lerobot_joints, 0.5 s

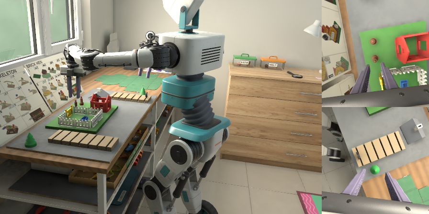R joints 80 41 -73 79 -90 91 -51, 546 -221 154, 0 21 -98, 100 -3 0, 63. L joints 80 31 -78 55 79 -91 -37, 607 284 106, 0 0 -100, -87 -50 0, 34. Torso joints 340. Base. Camera -758 1230 641, 58 -74 -34, -77 -63 5
{"right_j1.pos": 80.0, "right_j2.pos": 41.5, "right_j3.pos": -73.4, "right_j4.pos": 79.0, "right_j5.pos": -89.8, "right_j6.pos": 90.9, "right_j7.pos": -51.5, "right_grip.pos": 49, "left_j1.pos": 80.4, "left_j2.pos": 31.0, "left_j3.pos": -77.8, "left_j4.pos": 55.3, "left_j5.pos": 78.9, "left_j6.pos": -91.1, "left_j7.pos": -37.0, "left_grip.pos": 27, "t1.pos": 339.8, "forward.pos": 0.0, "left.pos": 0.0, "turn_left.pos": 0.0}

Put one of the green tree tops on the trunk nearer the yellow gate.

{"right_j1.pos": 80.0, "right_j2.pos": 41.5, "right_j3.pos": -73.4, "right_j4.pos": 79.1, "right_j5.pos": -89.8, "right_j6.pos": 90.9, "right_j7.pos": -51.4, "right_grip.pos": 49, "left_j1.pos": 79.3, "left_j2.pos": 49.4, "left_j3.pos": -77.8, "left_j4.pos": 69.9, "left_j5.pos": 82.1, "left_j6.pos": -91.1, "left_j7.pos": -25.4, "left_grip.pos": 49, "t1.pos": 339.7, "forward.pos": 0.0, "left.pos": 0.0, "turn_left.pos": 0.0}
